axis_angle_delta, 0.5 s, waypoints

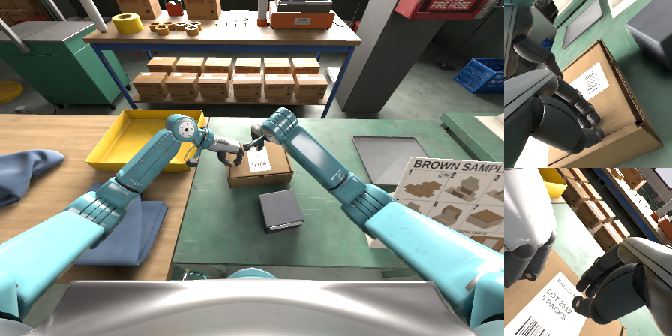R 562 -21 915, 7 2 -100, 96 27 7, 8, tips 16 35 123, 21 57 124, 4 60 125. L 500 70 891, 3 -7 -100, -31 95 -8, 6, tips 15 -36 124, 21 -57 125, 4 -58 125. Base. Head 0 54. Camera 132 0 1378, 58 0 -81, 0 -100 0

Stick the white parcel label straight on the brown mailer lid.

right position: 0.4 0.0 -0.2; rotation: 0.57 -0.82 -0.07 0.5; gripper: 1.4; thumb: 0.0 -0.3 0.1; index: 0.0 0.4 0.1; middle: 0.0 0.1 0.0
left position: 0.0 0.0 -0.5; rotation: 0.63 0.78 -0.06 0.4; gripper: 0.7; thumb: 0.0 0.0 0.1
base: -0.1 0.0 0.0
head: -0.1 -0.1
